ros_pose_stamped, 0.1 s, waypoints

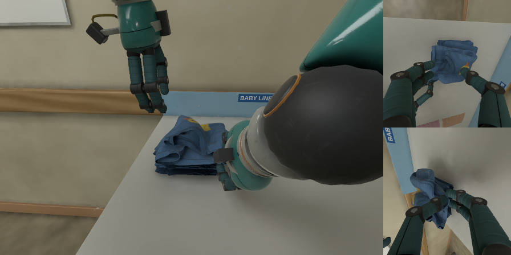R 477 -66 874, 75 8 -66, -65 -9 -75, 0, tips 0 -7 144, 12 6 145, -12 7 146. L 528 61 992, 24 -13 -96, 96 -10 25, 50, tips 0 35 146, 12 -31 146, -12 -34 147. Base. Head 0 24. Camera 200 0 1072, 91 0 -41, 0 -100 0
right_pose: {position: {x: 0.4769, y: -0.0660, z: 0.8741}, orientation: {x: -0.683, y: 0.602, z: -0.279, w: 0.304}}
right_gripper: {position: 0.0000}
right_thumb: {thumb_x: 0.0000, thumb_y: -0.0066, thumb_z: 0.1436}
right_index: {index_x: 0.0115, index_y: 0.0057, index_z: 0.1449}
right_middle: {middle_x: -0.0115, middle_y: 0.0070, middle_z: 0.1458}
left_pose: {position: {x: 0.5275, y: 0.0608, z: 0.9922}, orientation: {x: 0.739, y: 0.660, z: 0.047, w: 0.129}}
left_gripper: {position: 0.0501}
left_thumb: {thumb_x: 0.0000, thumb_y: 0.0346, thumb_z: 0.1455}
left_index: {index_x: 0.0115, index_y: -0.0314, index_z: 0.1465}
left_middle: {middle_x: -0.0115, middle_y: -0.0338, middle_z: 0.1469}
base: {forward: 0.0000, left: 0.0000, turn_left: 0.000}
head: {pan: 0.001, tilt: 0.420}

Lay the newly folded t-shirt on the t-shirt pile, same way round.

right_pose: {position: {x: 0.4761, y: -0.0651, z: 0.8731}, orientation: {x: -0.682, y: 0.600, z: -0.284, w: 0.307}}
right_thumb: {thumb_x: 0.0000, thumb_y: 0.0053, thumb_z: 0.1376}
right_index: {index_x: 0.0115, index_y: -0.0022, index_z: 0.1416}
right_middle: {middle_x: -0.0115, middle_y: -0.0039, middle_z: 0.1407}
left_pose: {position: {x: 0.5189, y: 0.0586, z: 0.9791}, orientation: {x: 0.742, y: 0.651, z: 0.066, w: 0.146}}
left_gripper: {position: 0.0447}
left_thumb: {thumb_x: 0.0000, thumb_y: 0.0308, thumb_z: 0.1455}
left_index: {index_x: 0.0115, index_y: -0.0280, index_z: 0.1464}
left_middle: {middle_x: -0.0115, middle_y: -0.0300, middle_z: 0.1469}
head: {pan: 0.012, tilt: 0.428}
